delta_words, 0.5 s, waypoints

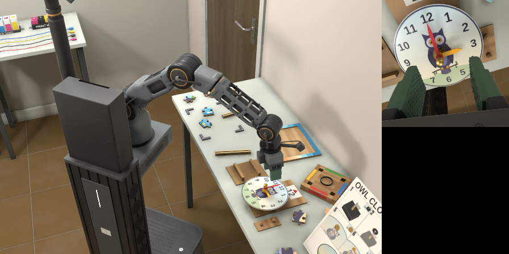R 251 1105 1160, 12 99 -6, 19 -8 -98, 54. Base. Camera 1265, -2 61 79, 100 3 0

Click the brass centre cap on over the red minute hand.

R right 24 up 25 near 8 tipnear 5 tipright 9 open 6 B500500500
